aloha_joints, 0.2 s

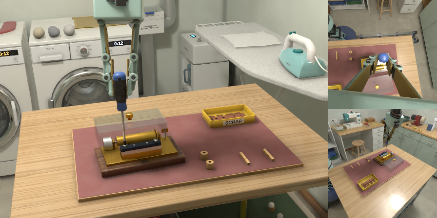R joints 44 38 87 19 66 -133, 665 -480 243, 9 33 -94, 98 -20 2, 31. Torso joints 145. Camera 755 580 652, -17 -90 -41, -98 20 -3
[0.776, 0.667, 1.523, 0.337, 1.153, -2.320, 0.18, 0.145]

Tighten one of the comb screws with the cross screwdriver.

[0.779, 0.663, 1.540, 0.350, 1.128, -2.284, 0.00, 0.145]
